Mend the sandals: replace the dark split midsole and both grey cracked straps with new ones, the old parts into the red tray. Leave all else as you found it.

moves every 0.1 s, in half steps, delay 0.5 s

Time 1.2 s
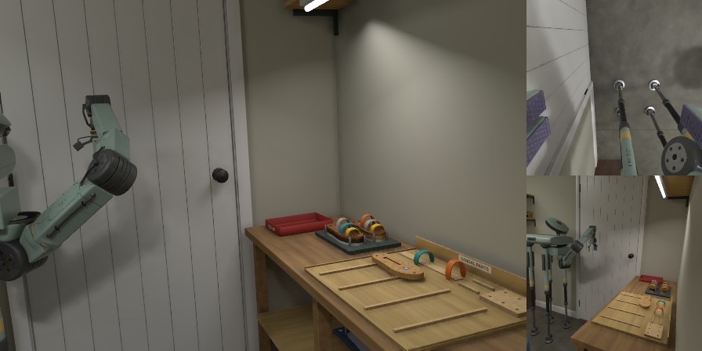C509 R372557602500600500529500404120e402540530

hold
R500496500
R500484500e500484500
R500468500e500468500
R500456500e500458500
R500448500e497454503
R500452500e498456501
R500460500e500460500
R500462500e500460500
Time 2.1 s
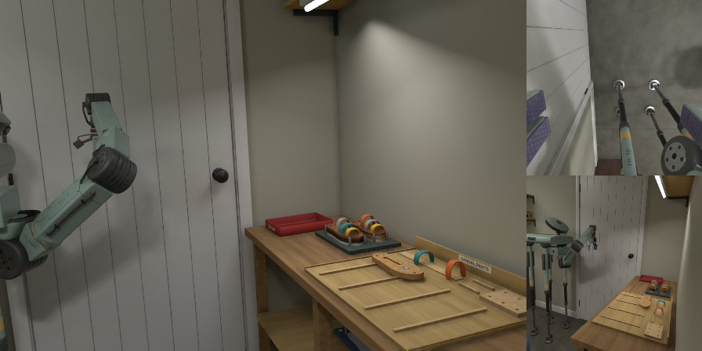C509 R372553602500600500529500404120e402537530

R500462500e500460500
R500462500e500460500
R500462500e500460500
R500462500e500462500
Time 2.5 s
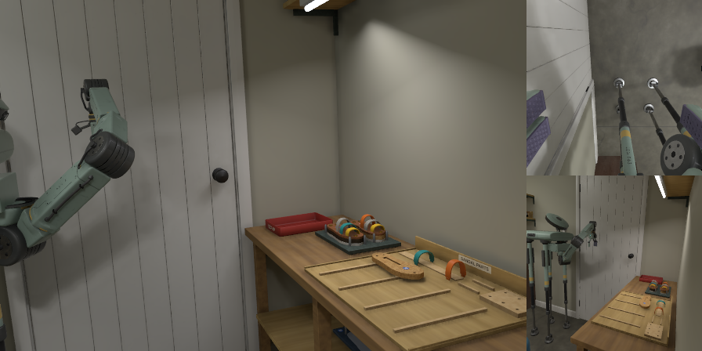C509 R372543602500600500529500404120e401527530

R500470500e502466499
R500482500e505476497
hold
hold
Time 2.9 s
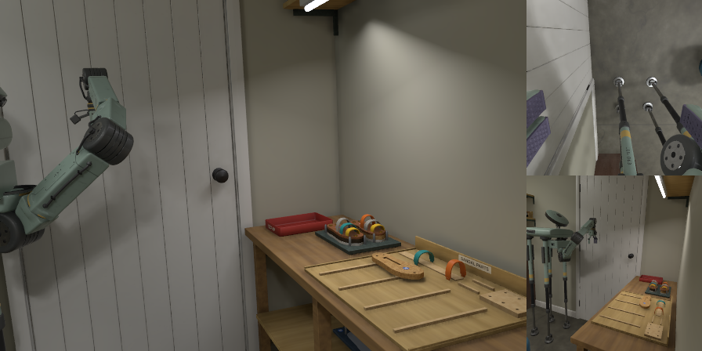C509 R372535602500600500529500404120e401518530

hold
hold
hold
B502500499
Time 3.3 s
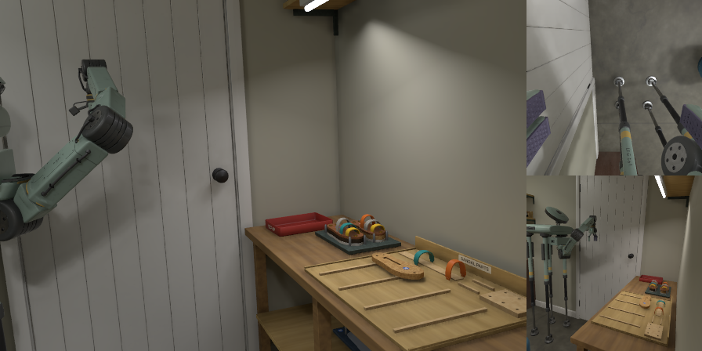C509 R371530602500600500529500404120e402513530

B509501495
B518502490
B526502486
B535502482
B542503478
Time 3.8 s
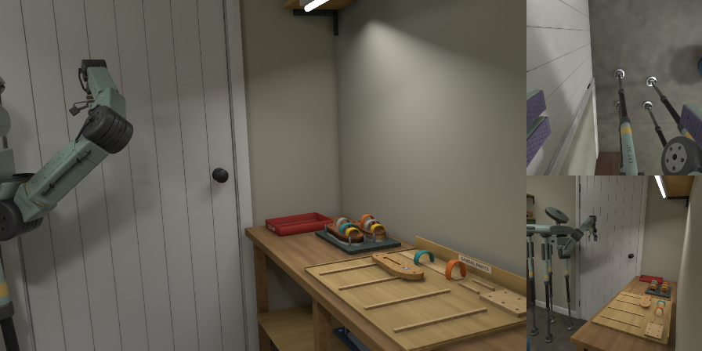C509 R372530602500600500529500404120e402513530

B548504474
B555504470
B561504467
B564504465
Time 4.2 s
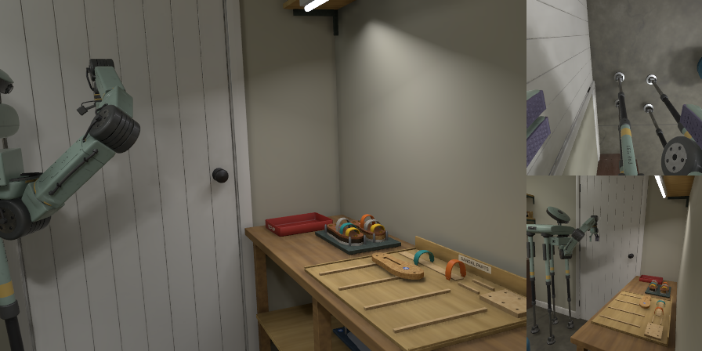C509 R382530602500600500526500403120e412513528

B566504464
B567504464
B570504462
B569504462
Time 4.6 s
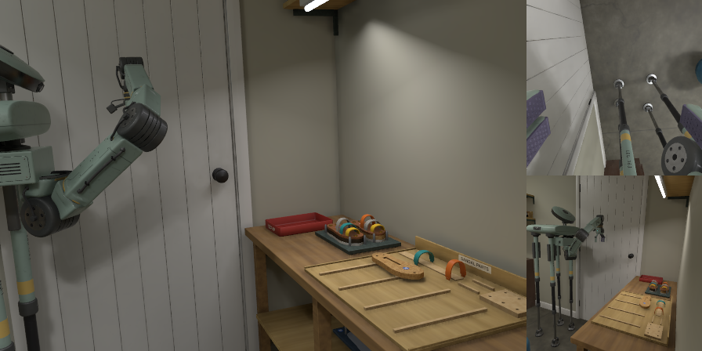C509 R409530601500600500518500402120e434513524

B569504463
B565504466
B561504467
B556504469
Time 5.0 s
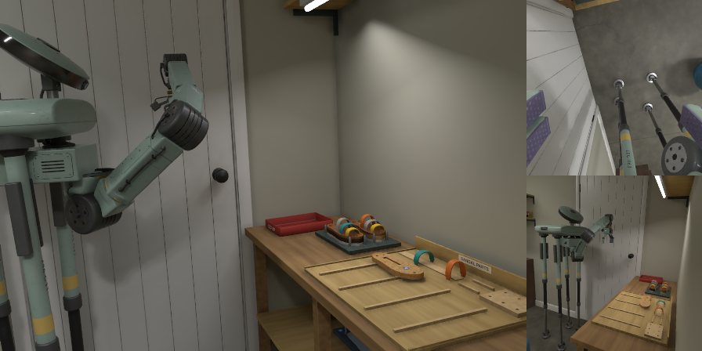C509 R445530595500600500507500400120e461513516

B550503472
B544503476
B539503479
B531503483
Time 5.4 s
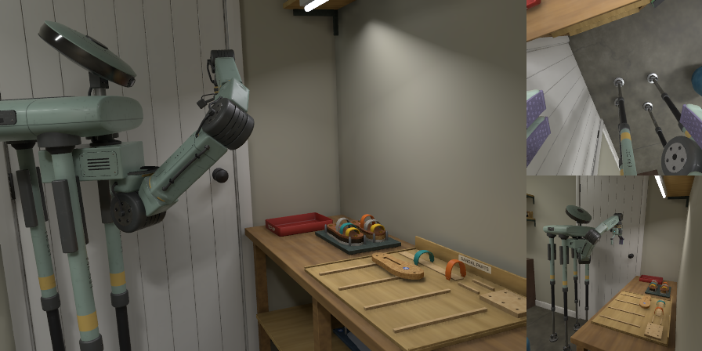C509 R480530586500600500496500400120e487513506

B522502488
B513501493
hold
hold
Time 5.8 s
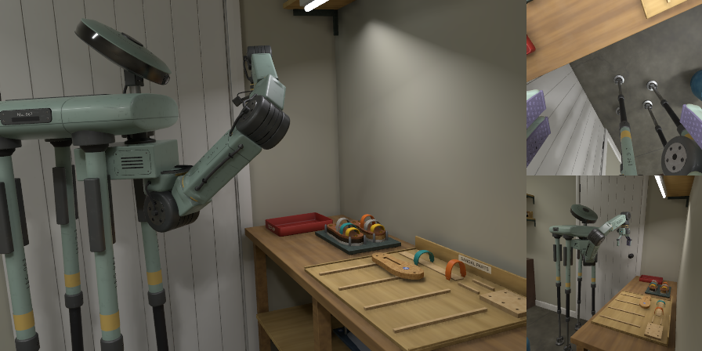C509 R504530576500600500488500401120e504513497

B500500500
E510504
E535513
E564524
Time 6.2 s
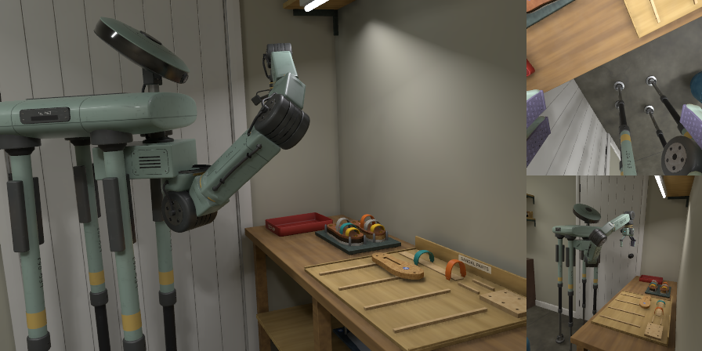C509 R514530572500600500485500401120e509513493

E584532
E581531
E558522
hold
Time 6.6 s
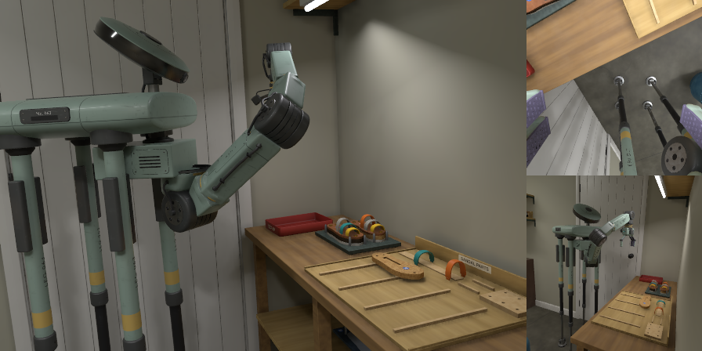C509 R514530572500600500485500401120e509513493

hold
hold
hold
hold
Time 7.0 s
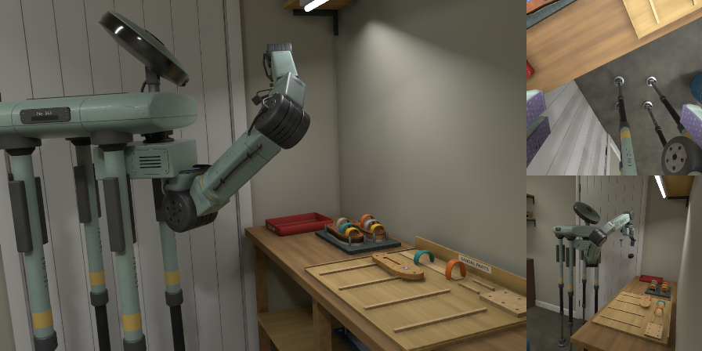C509 R514530572500600500485500401120e509513493

hold
R524526519500516500460
R550552538500530500500
R560562545500536500500e534522526
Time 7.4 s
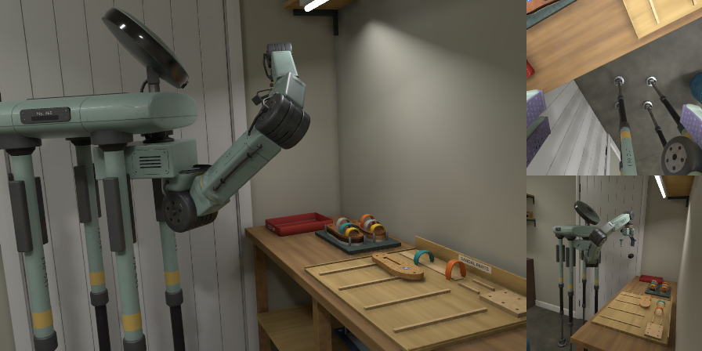C509 R514530572500600500485500401120e509513493

R558560545500536500500e540528529
R558562545502538501500e532522529
R558560545502538499500e537530533
R558558545501536498500e538532535
R560562547501536498500
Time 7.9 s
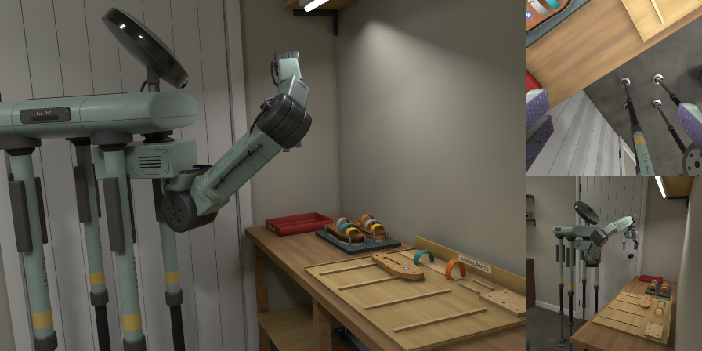C509 R522539578500600500467499405108e512515497

R560562547501538498500
R558560545501538498500
R558560545502536499500e535542540
R556560544502536499500e537550541
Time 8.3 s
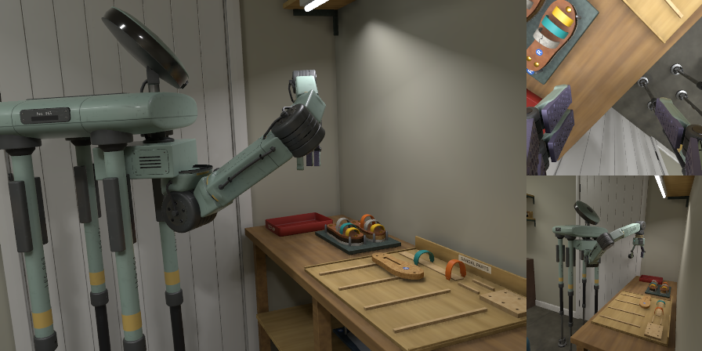C509 R534552588499600500443499418080e520521504

R558564545501538498500
R558560547501536498500
R558560547501536498500
R557558542501534498500
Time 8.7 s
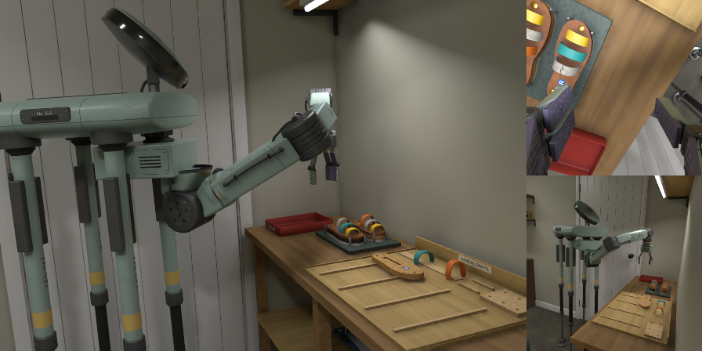C509 R547565598499600500422499437080e526526513

R534536526502522499500
hold
hold
R500498500501500498500
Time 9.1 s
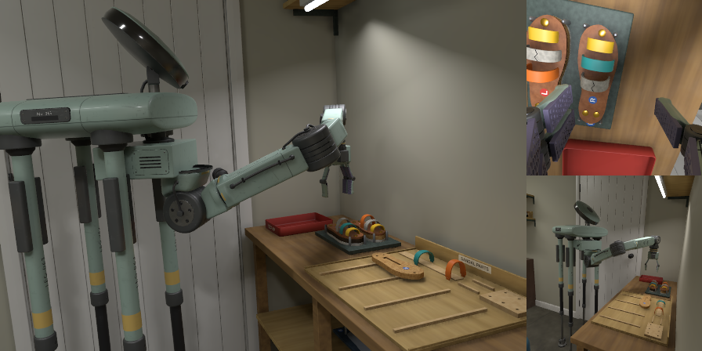C509 R560579607499600499408499461080e532533523

hold
hold
R503530480
R509562459
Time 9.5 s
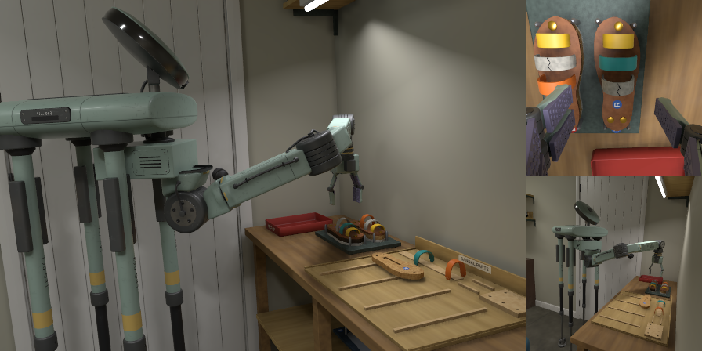C509 R564583610499600500405500470080e533535527

R510576455
R507572465
R502566478
R500554492
R501540498
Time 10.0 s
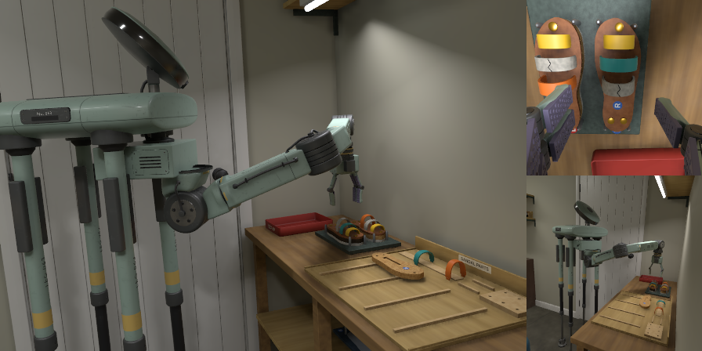C509 R565588608500600500405500470080e533538522

R500524500
R500512500
R500506500
hold
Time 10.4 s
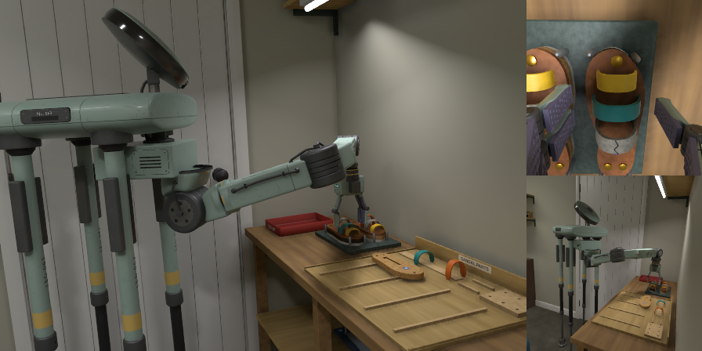C509 R566603601500600500405500470080e534544516

hold
R502498501500500500475
hold
R500500500
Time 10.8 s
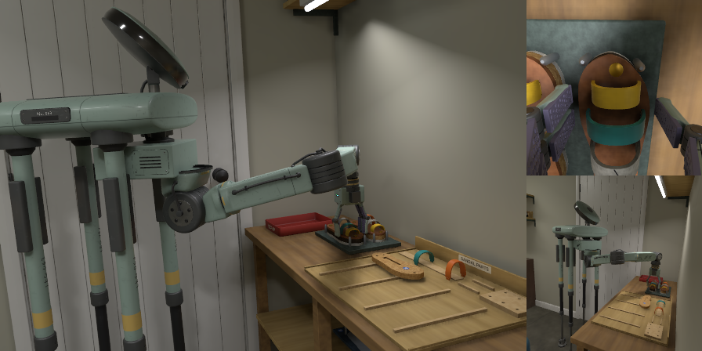C509 R566607601500600500405500470080e535546516

hold
hold
hold
hold
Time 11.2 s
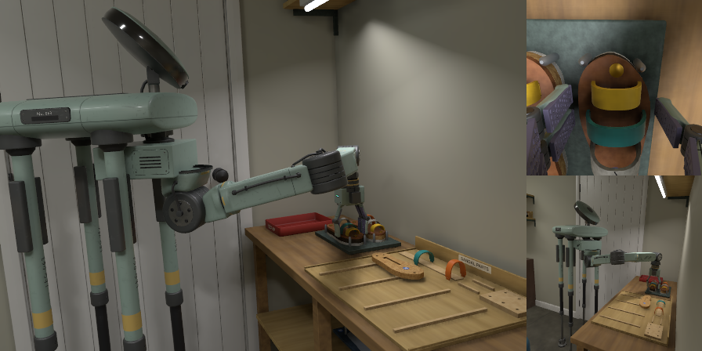C509 R566608601500600500405500470076e535546516

hold
hold
hold
R500492500
